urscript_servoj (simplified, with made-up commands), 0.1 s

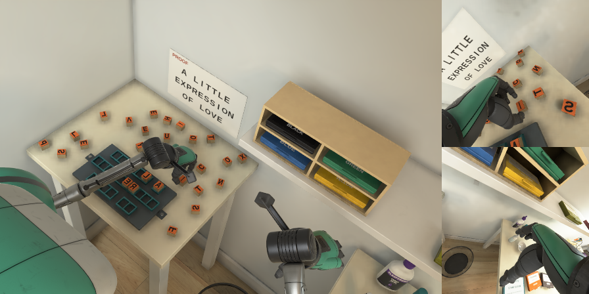R joints 82 30 -64 102 -132 95 -120, 544 -54 273, 0 0 -100, 100 0 0, 96, tips 15 -12 123, 21 106 124, 4 106 125, -13 107 122, -28 104 102. L joints 7 27 5 109 12 -78 27, 489 376 39, 0 0 -100, -91 -41 0, 21, tips 15 -22 124, 15 -72 125, 6 -43 74, -10 -40 66, -22 -39 60. Torso joints 280. Base. Camera 132 -235 1060, 39 50 -77, 87 -47 13
right: servoj([1.4315, 0.5201, -1.1139, 1.7816, -2.2978, 1.6530, -2.0896])
right: rq_move(0)
right: set_thumb([0.015, -0.012, 0.123])
right: set_index([0.021, 0.106, 0.124])
right: set_middle([0.004, 0.106, 0.125])
right: set_ring([-0.013, 0.107, 0.122])
right: set_little([-0.028, 0.104, 0.102])
left: servoj([0.1140, 0.4683, 0.0944, 1.9039, 0.2014, -1.3579, 0.4732])
left: rq_move(199)
left: set_thumb([0.015, -0.022, 0.124])
left: set_index([0.015, -0.072, 0.125])
left: set_middle([0.006, -0.043, 0.074])
left: set_ring([-0.010, -0.040, 0.066])
left: set_little([-0.022, -0.039, 0.060])
set_torso([0.280])
set_base([0.000, 0.000, 0.0000])

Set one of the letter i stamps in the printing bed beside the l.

right: servoj([1.4315, 0.5204, -1.1137, 1.7824, -2.2977, 1.6535, -2.0893])
left: servoj([0.1021, 0.4632, 0.0928, 1.8942, 0.1951, -1.3361, 0.4745])
left: rq_move(215)
left: set_thumb([0.016, -0.026, 0.124])
left: set_index([0.015, -0.067, 0.125])
left: set_middle([0.006, -0.044, 0.074])
left: set_little([-0.021, -0.039, 0.060])
set_base([0.000, 0.000, -0.0003])
